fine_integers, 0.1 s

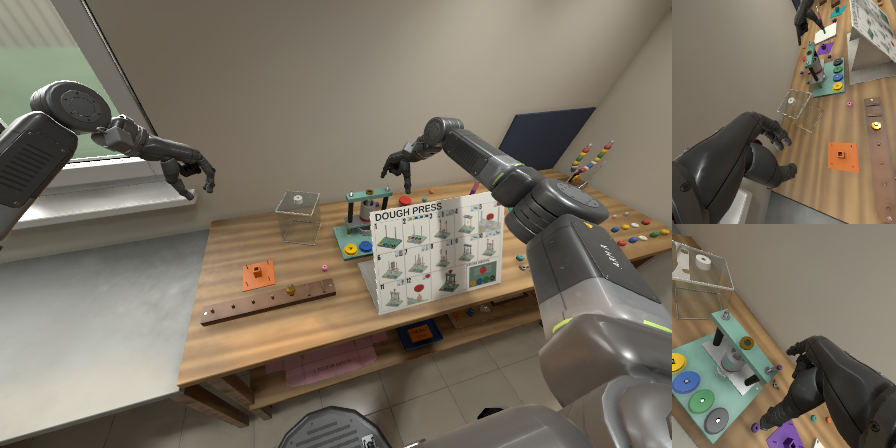R 654 -382 225, 0 0 -100, 94 34 0, 71, tips 16 -11 123, 15 105 124, 6 43 74, -9 41 66, -21 39 59. L 587 175 333, 0 0 -100, -58 82 0, 27, tips 15 -26 125, 24 -68 125, 6 -68 125, -10 -40 66, -21 -39 59. Base. Head -15 42. Camera 78 -23 633, 71 -19 -68, -26 -97 0
65398,-38209,22478,-18076,-25670,52,7078,1554,-1146,12325,1538,10529,12386,648,4335,7408,-947,4052,6562,-2091,3923,5930,58750,17510,33299,9495,-29934,33,2701,1453,-2592,12488,2364,-6755,12538,592,-6832,12491,-1018,-4004,6600,-2123,-3930,5928,0,0,0,-2615,7343

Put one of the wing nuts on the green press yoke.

65033,-38675,25828,-18314,-25533,28,5412,1555,256,12438,1538,9506,12494,650,4337,7419,-949,4054,6566,-2113,3934,5912,58755,17502,33296,9494,-29928,35,2694,1459,-2601,12489,2366,-6749,12540,589,-6838,12488,-1025,-3995,6598,-2153,-3932,5861,-6,2,-1,-2608,7342
